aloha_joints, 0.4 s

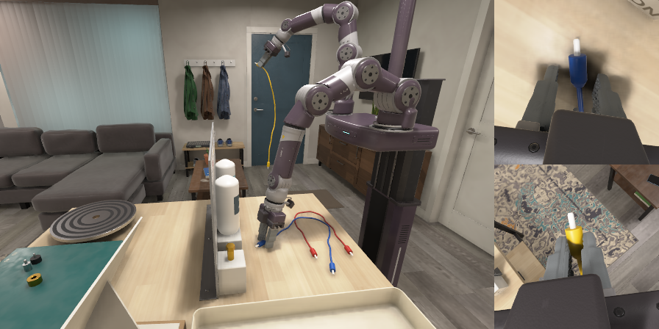R joints 43 -7 7 100 11 39 -17, 397 -465 632, 56 -35 -75, -53 -85 0, 15. L joints 6 67 37 63 -72 4 88, 494 244 15, 21 8 -97, 36 -93 0, 38. Torso joints 924. Base. Camera 632 938 540, -10 -94 -33, -99 11 -1
[0.097, 1.167, 0.646, 1.094, -1.258, 0.063, 1.528, 0.41, 0.750, -0.117, 0.120, 1.745, 0.200, 0.688, -0.301, 0.16, 0.924, 0.000, 0.000, 0.000]

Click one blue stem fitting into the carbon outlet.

[0.073, 1.226, 0.571, 1.083, -1.096, 0.129, 1.615, 0.41, 0.746, -0.115, 0.119, 1.743, 0.194, 0.690, -0.294, 0.00, 0.923, 0.000, 0.000, 0.000]
